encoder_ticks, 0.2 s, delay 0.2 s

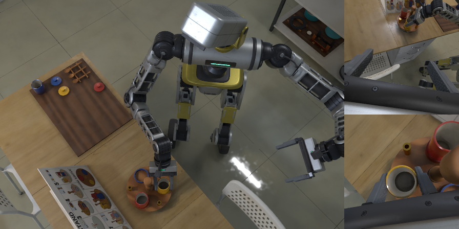R joints 22 26 -31 103 -160 75 25, 525 -174 92, 58 9 -81, 16 -99 0, 53. L joints 59 60 -31 93 -66 89 -43, 467 248 380, 16 -75 -65, -97 -24 3, 110. Torso joints 431. Base. Camera 864 -127 1511, -43 -3 -90, -10 99 2
2301,2344,1700,3219,222,2902,2338,53,2720,2730,1698,3110,1299,3058,1563,110,431,0,0,2048

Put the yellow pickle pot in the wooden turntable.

2300,2344,1700,3218,221,2900,2338,63,2720,2730,1698,3110,1299,3058,1563,110,431,0,0,2048
